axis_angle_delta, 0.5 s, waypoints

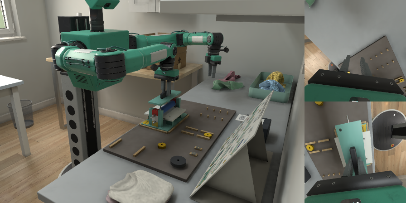R 481 -3 162, 0 0 -100, -100 1 0, 16. L 586 376 185, 0 -1 -100, 70 -71 0, 32. Base. Camera 998 -1008 546, -48 80 -36, 86 51 1

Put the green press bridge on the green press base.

right position: 0.0 0.1 -0.8; rotation: 0.21 0.52 0.83 0.7; gripper: 0.0
left position: 0.0 -0.1 0.0; rotation: 0.69 -0.53 -0.50 0.2
base: 0.0 -0.1 -0.1
